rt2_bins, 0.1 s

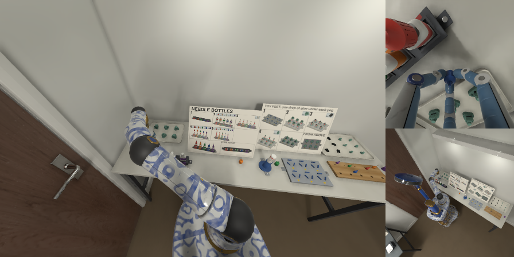R 577 309 822, -1 1 -100, 100 7 -1, 17, tips 0 -16 146, 15 8 146, -14 8 146. Base. Camera 19 135 1508, 67 -14 -73, -20 -98 0

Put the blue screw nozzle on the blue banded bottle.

0 125 120 133 129 128 164 251 128 128 128 128 128 128 128 128 128 128 128 128
